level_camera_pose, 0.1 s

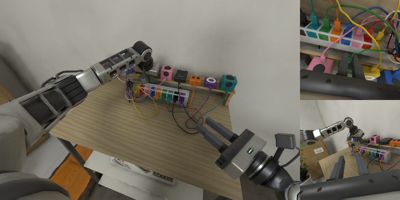R 154 297 223, -59 0 81, 81 0 59, 29. L 1 383 587, 15 88 45, -95 0 32, 11. Base. Head 25 42. Camera 506, 0 67 74, 100 0 0
R539574306441500581581500559029 L500596397515588545405500532011 B500500500 E500500

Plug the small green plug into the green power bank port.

L500596397515588545405500532000
